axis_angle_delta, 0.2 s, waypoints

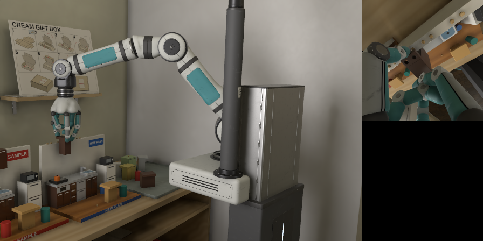R 551 367 265, -1 -1 -100, -99 -15 1, 37, tips 0 -47 146, -13 4 121, 8 14 150, -8 14 150, 20 7 93. Base. Camera -687 1110 534, 66 -74 -14, -74 -67 3

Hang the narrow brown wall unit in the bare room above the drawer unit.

position: 0.4 0.1 -0.5; rotation: -0.24 0.90 0.37 0.7; gripper: 2.1; thumb: 0.0 1.8 -0.5; index: -0.1 0.1 -0.2; middle: -0.4 -1.2 -0.6; ring: 0.3 -1.2 -0.6; little: 0.0 0.0 0.1
base: 0.0 0.0 0.0
